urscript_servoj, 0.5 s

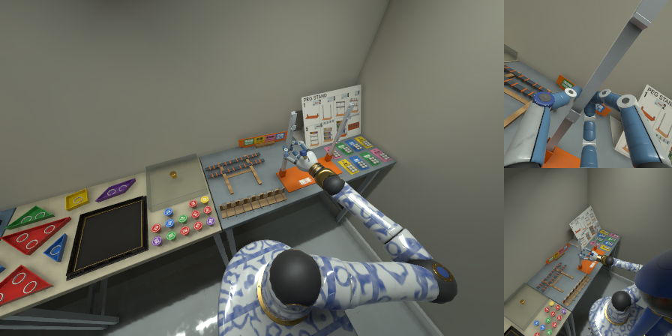R joints 117 97 82 125 37 4 -49, 510 -255 208, 98 18 1, 18 -98 1, 9, tips 0 -18 147, 6 7 142, -7 7 142. Torso joints 535. Base. Head -22 48. Camera 13 121 738, 62 -25 -74, -38 -93 0
servoj([2.0487, 1.6999, 1.4298, 2.1804, 0.6531, 0.0612, -0.8552])
rq_move(238)
set_thumb([0.000, -0.018, 0.147])
set_index([0.006, 0.007, 0.142])
set_middle([-0.007, 0.007, 0.142])
set_torso([0.535])
set_base([0.000, 0.000, 0.0000])
set_head([-0.3845, 0.8388])

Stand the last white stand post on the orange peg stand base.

servoj([2.0510, 1.7452, 1.3825, 2.1622, 0.6177, 0.0773, -0.8829])
rq_move(255)
set_thumb([0.000, 0.000, 0.137])
set_index([-0.004, -0.003, 0.135])
set_middle([0.003, -0.002, 0.135])
set_base([0.000, 0.000, 0.0001])
